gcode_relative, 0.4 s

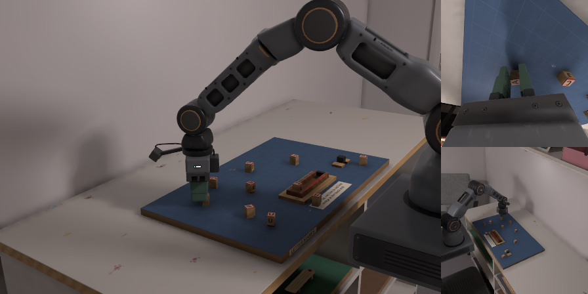R 561 163 47, 0 0 -100, 61 -79 0, 19. Base. Camera -130 997 546, 57 -75 -33, -81 -59 -3

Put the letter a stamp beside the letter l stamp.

G91 G1 X-0.9 Y0.0 Z17.8 A0.0 B0.0 C0.0 S0.0
